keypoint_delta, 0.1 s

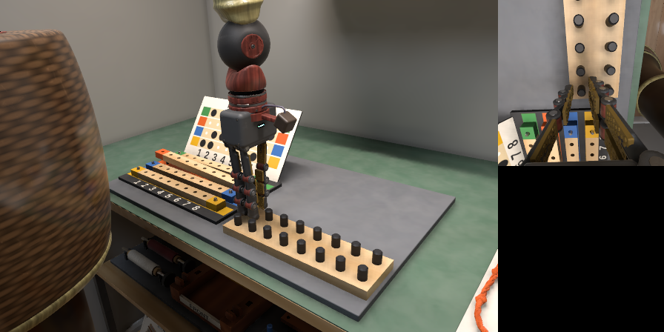R -10 334 619, 1 100 0, -67 0 -74, 26. Camera 386, -2 39 92, 100 6 0

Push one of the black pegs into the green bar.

R499500499485499480519499518
